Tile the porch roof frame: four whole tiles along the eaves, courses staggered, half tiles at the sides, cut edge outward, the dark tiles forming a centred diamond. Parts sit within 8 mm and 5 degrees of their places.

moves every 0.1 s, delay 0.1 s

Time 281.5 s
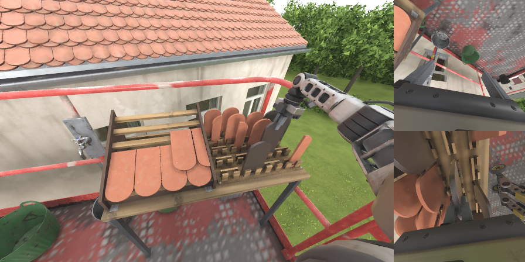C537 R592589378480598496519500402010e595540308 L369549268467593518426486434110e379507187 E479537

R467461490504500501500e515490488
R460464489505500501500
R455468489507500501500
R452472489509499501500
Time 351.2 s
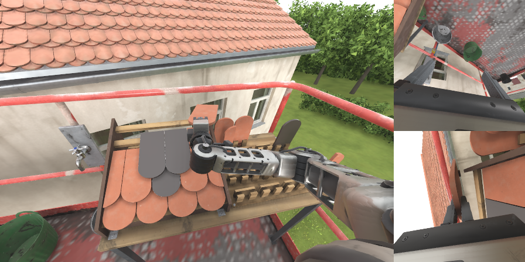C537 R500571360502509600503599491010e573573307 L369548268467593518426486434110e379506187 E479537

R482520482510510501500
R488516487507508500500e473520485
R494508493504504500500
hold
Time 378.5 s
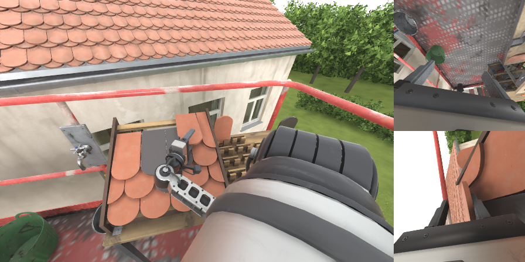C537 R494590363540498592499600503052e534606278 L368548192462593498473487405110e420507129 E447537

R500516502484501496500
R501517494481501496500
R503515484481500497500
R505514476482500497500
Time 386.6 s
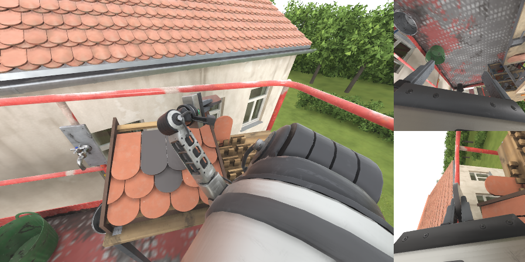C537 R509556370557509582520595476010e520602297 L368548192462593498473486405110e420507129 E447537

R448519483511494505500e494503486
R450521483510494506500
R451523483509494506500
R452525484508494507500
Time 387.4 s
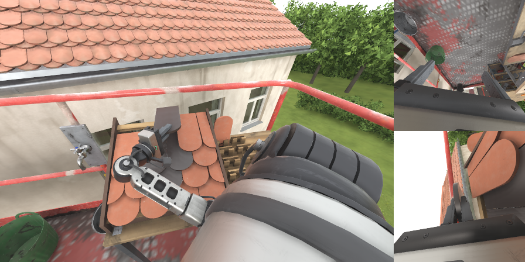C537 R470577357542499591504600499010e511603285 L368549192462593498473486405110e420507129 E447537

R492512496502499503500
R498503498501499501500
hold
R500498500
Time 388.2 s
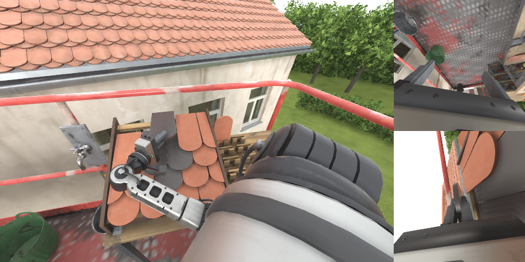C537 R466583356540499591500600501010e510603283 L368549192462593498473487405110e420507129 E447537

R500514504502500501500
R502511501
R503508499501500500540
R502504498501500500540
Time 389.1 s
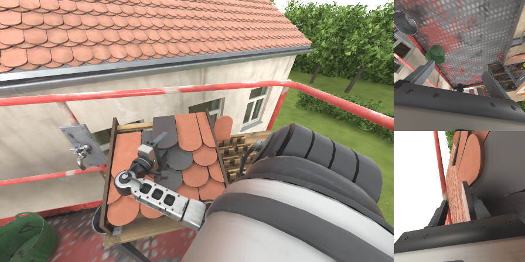C537 R466590357540497591500600503053e511604284 L368549192462593498473487405110e420507129 E447537

R500515502483500497500
R501517494480500496500e497500494
R503515484481500496500e501501494
R505514476482500497500e504501496
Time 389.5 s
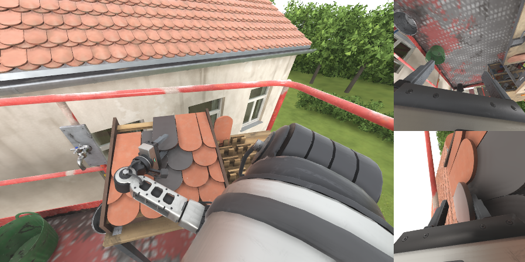C537 R467595357541513590503599484053e510603282 L368549192462593498473487405110e420507129 E447537

R506512475482499497500e504501494
R508506485486496499500e509503494
R511499497490492503500
R519495509493488505500
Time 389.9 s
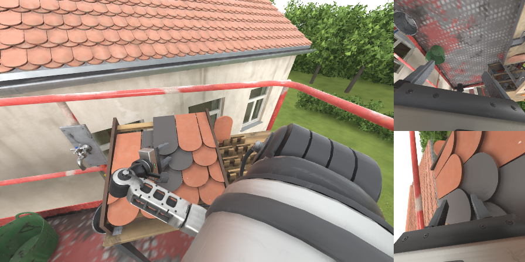C537 R469600348539534586507592461052e513604279 L368549192462593498473487405110e420507129 E447537

R526493515495485506500
R531492519495484506500
R534492521495484506500
R536492523494484505500
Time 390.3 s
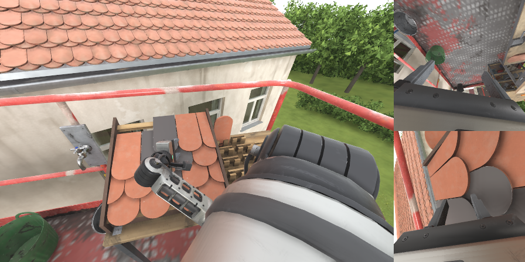C537 R479597354517544588509588454052e528606280 L368549192462593498473487405110e420507129 E447537

R536492525493485505500
R535492525492487505500
R533493525491489505500e540486519
R532493525489490504500e538482524
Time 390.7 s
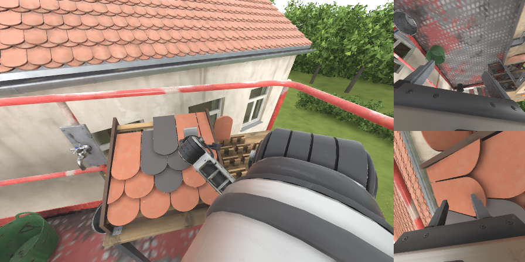C537 R495593364495554584513584447052e548603284 L368548192462593498473487405110e420507129 E447537

R531494526488491504500e531482524
R532494527487491504500e522483524
R533493529485492504500e515484528
R532492530483493503500
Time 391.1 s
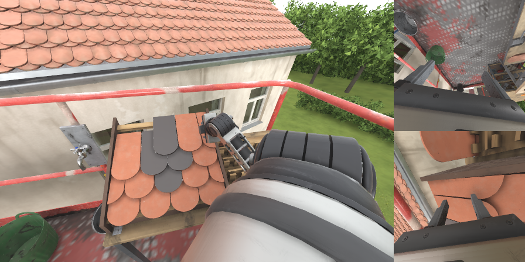C537 R509590375480566572517575436052e562596294 L368549192462593498473487405110e420507129 E447537

R530492530483494503500
R527493528483496503500
R525493526482497503500
R522493525482498502500
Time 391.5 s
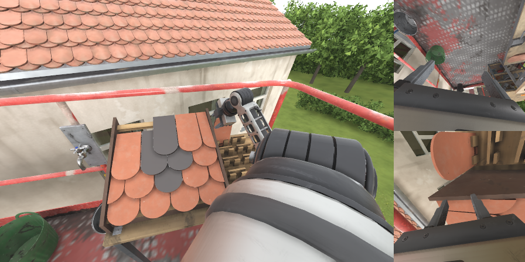C537 R522587388471580552520558421052e565587309 L368548192462593498473487405110e420507129 E447537

R519494524482499502500
R515496522482500502500e502464532
R513497520482501502500e504459529
R511498517482501502500e501459527
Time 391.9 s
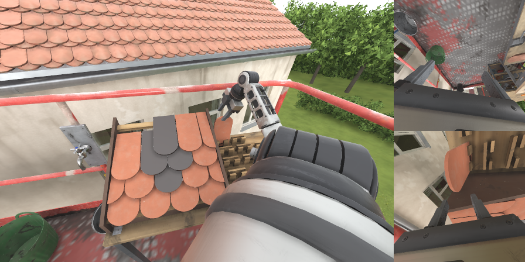C537 R530584398467590528520535409052e566573324 L368548192462593498473487405110e420507129 E447537

R509499514482501502500
R506502511484501502500
R504504508486501503500
R502506503489500503500
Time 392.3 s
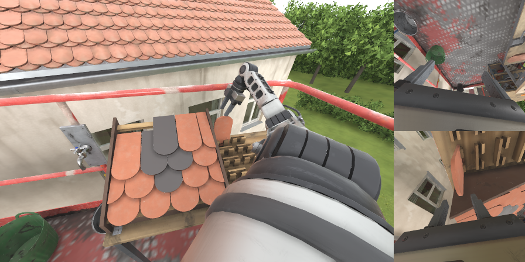C537 R534584404464593504519511402052e565556335 L368549192462593498473487405110e420507129 E447537

R501506501492499503500
hold
hold
hold
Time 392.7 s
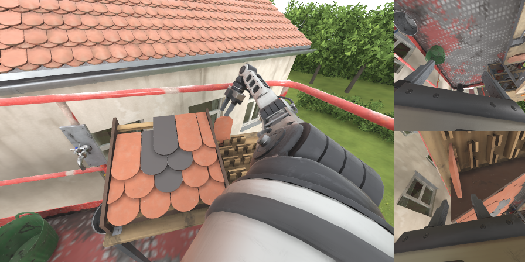C537 R534586405460591492519500402052e561551339 L368549192462593498473487405110e420507129 E447537

R500519500500499500500
R500536500
R499538500
R500527500
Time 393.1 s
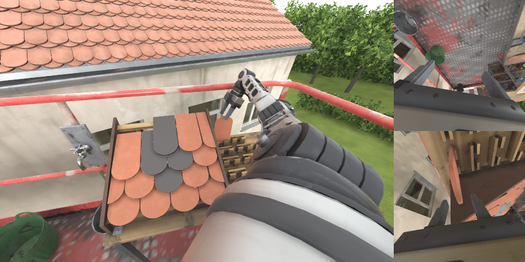C537 R534593405460591491520500402052e560554339 L368549192462593498473487405110e420507129 E447537

R500515499
hold
hold
R500500500500500500460
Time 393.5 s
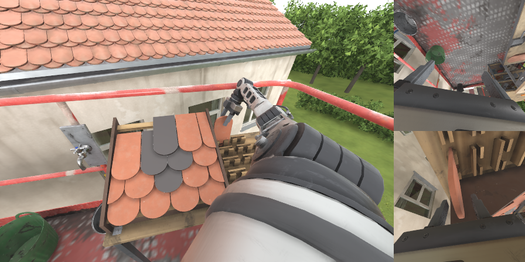C537 R534601405460591492520500402052e559557338 L368549192462593498473487405110e420507129 E447537

R500500500500500500460
R500500500500500500460
R500500500500500500483
R500500500
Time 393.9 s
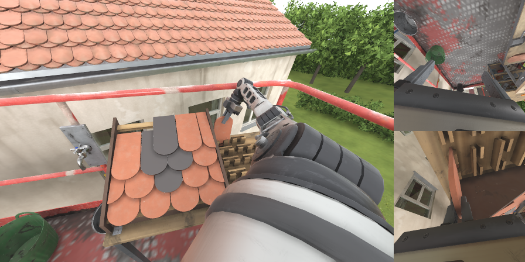C537 R534601405460591492520500402009e559557338 L368549192462593498473487405110e420507129 E447537

hold
R500498500
R500489500
R500477500
R500465500
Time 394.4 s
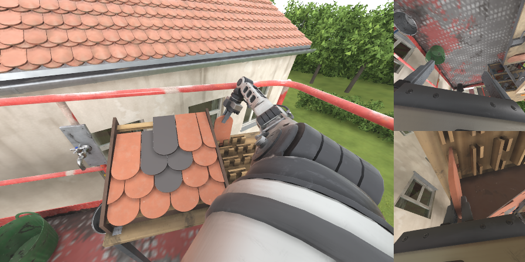C537 R534599405460591491520500402010e559556338 L368548192462593498473486405110e420507129 E447537

R501459500502500500500
R502458501506501501500
R502457501511502502500
R503453500514504502500
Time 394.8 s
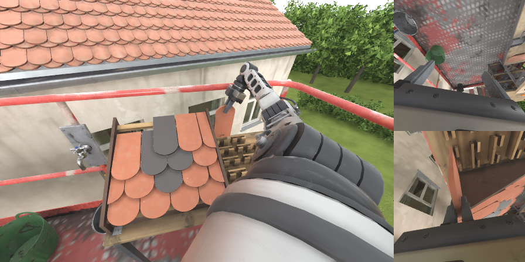C537 R535582405460591497519506402010e562551338 L368548192462593498473486405110e420507129 E447537

R504449499516506502500e516503489
R502447496517506502500e513504490
R499446492517505502500e507506493
R491448488518503502500e502509495
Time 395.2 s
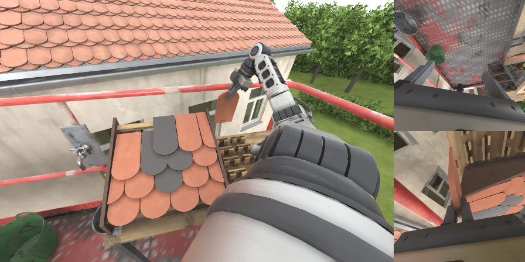C537 R535561404459588522511529405010e569553334 L368549192462593498473486405110e420507129 E447537

R483453484518501502500e503507495
R473462480518499502500e505507494
R465470476518497502500e502509495
R458481474516495502500
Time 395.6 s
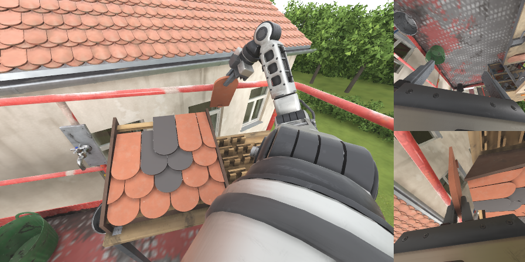C537 R527543397457578545509553416010e570555332 L368548192462593498473486405110e420507129 E447537

R455488474514494502500
R453496474513493502500
R452501474513493503500
R452506475512494503500
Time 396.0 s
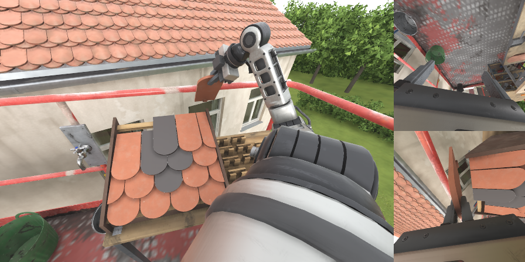C537 R508540386451567556514569429010e569560330 L368548192462593498473486405110e420507129 E447537

R453509476511494503500
R453512477511494503500e494511497
R453514478511495503500e493510499
R454515478511496503500e495505501
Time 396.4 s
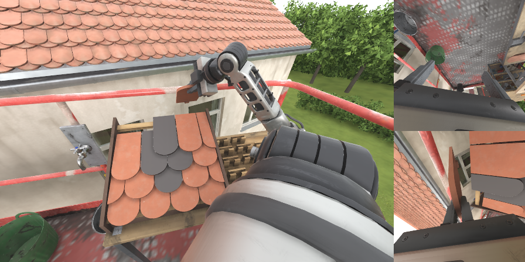C537 R487545376444556561516580442010e568565329 L368549192462593498473486405110e420507129 E447537

R455516478511496504500
R456517479512496504500
R456520480512497504500e483508505
R457521481512499504500e474519503
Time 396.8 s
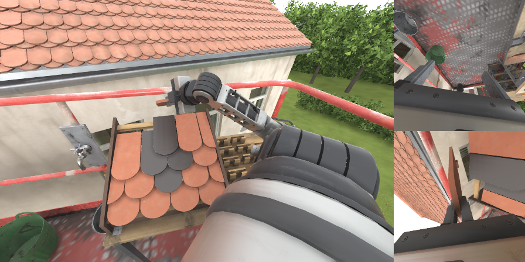C537 R468553367438543566514589456010e565566330 L368548192462593498473486405110e420507129 E447537

R457522481512500504500e466531496
R458523481513500504500e464538487
R460525480514501504500
R463526481514503504500
